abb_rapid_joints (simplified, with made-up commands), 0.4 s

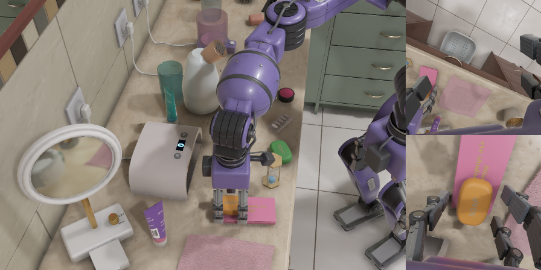R joints 120 20 -78 38 -90 86 -105, 740 88 40, 1 0 -100, 52 86 0, 75. L joints 135 94 -87 98 108 -98 33, 572 340 259, 0 0 -100, 0 100 0, 128. Torso joints 340. Camera 1062 655 972, -29 -62 -73, -89 46 -4
T_ROB_R: MoveAbsJ [119.9,19.8,-78.1,37.6,-90.2,85.5,-105.3], v10, fine, tool0;
T_ROB_R: g_MoveTo 74.7;
T_ROB_L: MoveAbsJ [135.2,94.2,-86.9,97.5,108.0,-98.0,33.3], v10, fine, tool0;
T_ROB_L: g_MoveTo 128.0;
Set_torso [339.8];

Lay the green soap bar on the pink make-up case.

T_ROB_R: MoveAbsJ [124.7,21.5,-76.7,38.6,-88.5,90.5,-99.1], v200, fine, tool0;
